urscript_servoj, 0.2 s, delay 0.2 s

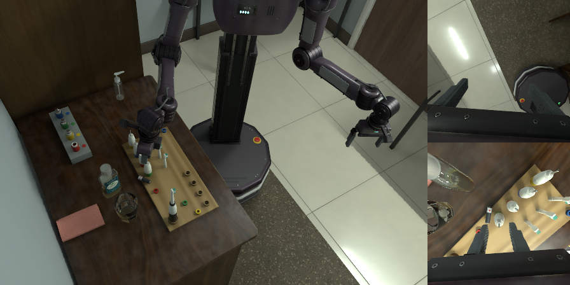R joints 5 15 -1 93 37 -102 65, 455 -369 134, -3 -14 -99, -98 20 0, 37. L joints 0 0 37 96 1 -97 -38, 375 457 106, 0 0 -100, 0 -100 0, 110. Torso joints 842. Base. Camera 1217 -239 1256, -59 8 -80, 4 100 7
servoj([0.0834, 0.2566, -0.0113, 1.6234, 0.6370, -1.7727, 1.1332]) # right
rq_move(169) # right
servoj([0.0043, 0.0046, 0.6507, 1.6842, 0.0166, -1.6900, -0.6672]) # left
rq_move(0) # left
set_torso([0.842])
set_base([0.000, 0.000, 0.0000])

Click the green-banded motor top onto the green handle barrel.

servoj([0.0797, 0.2093, 0.0142, 1.5571, 0.6337, -1.6885, 1.1107]) # right
set_base([0.000, 0.000, 0.0001])
